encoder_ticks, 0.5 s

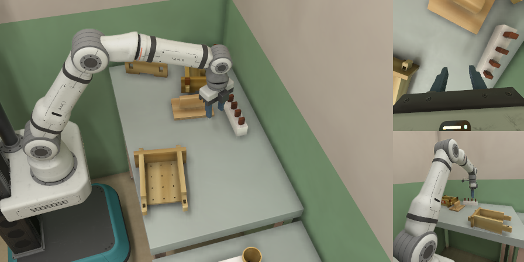R joints 9 27 80 0 73 60, 633 -86 127, 0 0 -100, 93 36 0, 44. Torso joints 292. Base. Camera 250 -961 1152, 22 60 -77, 95 -31 3
2145,2353,2961,2047,2877,2736,44,292,0,0,2048

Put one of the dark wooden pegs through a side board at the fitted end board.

2110,2510,2720,2049,2959,2999,44,292,0,0,2048
